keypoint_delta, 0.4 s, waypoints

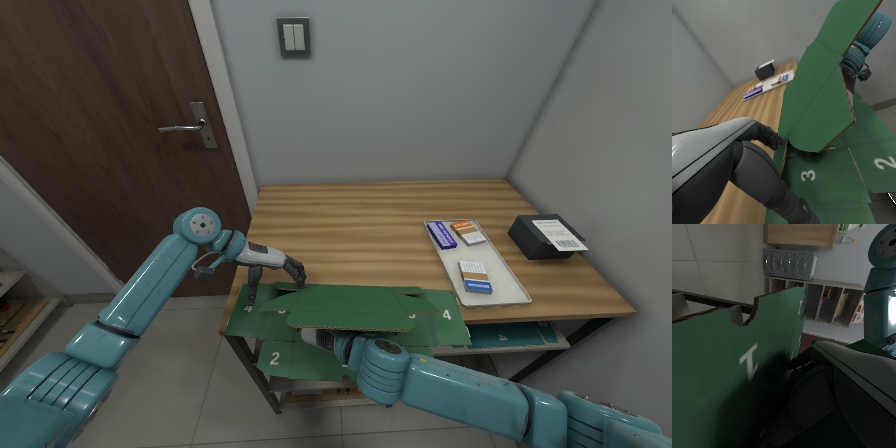R -29 540 294, 3 56 82, -100 -1 4, 73, tips 15 -13 123, 16 106 124, 6 43 75. L -133 502 326, 11 96 -24, -92 1 -40, 96, tips 15 12 123, 21 -103 125, 4 -106 125. Base. Head -2 42. Camera 551, 0 67 74, 100 0 0

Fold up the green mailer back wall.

R502512501489505496519506497t519506501i506492503m500500500 L503512487500503515489504503t500500500i500507502m499500500 B500500500
